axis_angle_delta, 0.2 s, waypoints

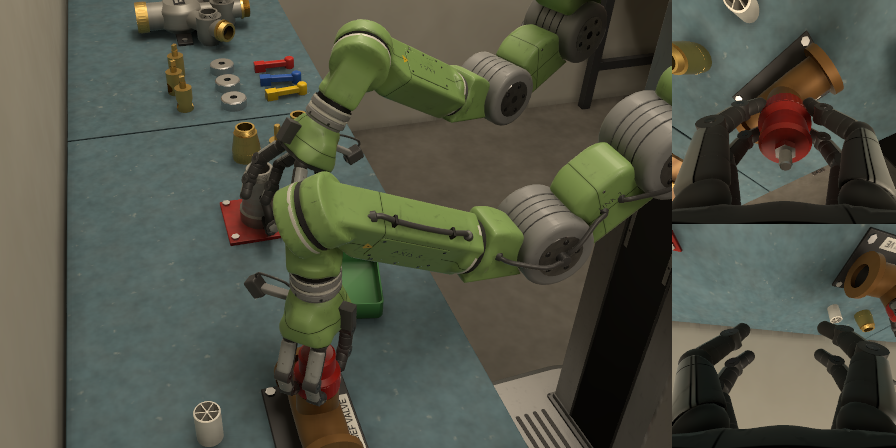R 607 -42 212, 56 10 -82, -18 98 0, 75, tips 18 -45 146, 18 45 146, -18 45 146, -18 -45 146. L 614 198 125, 0 0 -100, -68 -73 0, 38, tips 20 27 146, 18 -27 146, -18 -27 146, -18 29 146. Base. Camera 807 832 869, -26 -75 -61, -95 32 1

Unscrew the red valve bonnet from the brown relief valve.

right position: -0.1 0.0 0.0; gripper: 7.5; thumb: 0.0 0.0 0.0; index: 0.0 0.0 0.0; middle: 0.0 0.0 0.0; ring: 0.0 0.0 0.0
left position: -0.1 -0.1 0.1; rotation: -0.03 0.01 -1.00 1.1; gripper: 3.9; thumb: 0.0 0.1 0.0; index: 0.0 -0.1 0.0; middle: 0.0 -0.1 0.0; ring: 0.0 0.1 0.1
base: 0.0 0.0 0.0
